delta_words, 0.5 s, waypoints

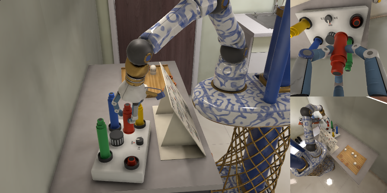R -73 511 739, -19 97 17, -64 1 -77, 29, tips 0 -20 145, 20 12 146, -20 12 145. Base. Camera 1552, -2 51 86, 100 3 0

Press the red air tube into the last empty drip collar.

R right 4 down 67 near 53 tipnear 1 close 15t500528484i465479473m535479473 B500500500
